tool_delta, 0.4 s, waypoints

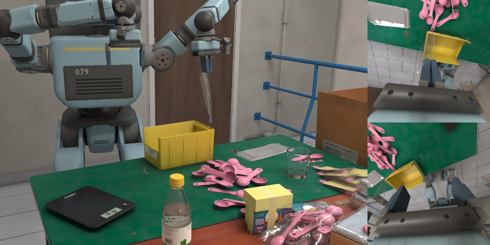R -186 155 1277, 0 100 0, -97 0 -23, 94. L 88 202 1476, 7 99 -10, -86 1 -50, 2. Camera 552, 0 27 96, 100 -1 0

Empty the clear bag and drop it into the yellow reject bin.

R500500500 L484573499499500499499
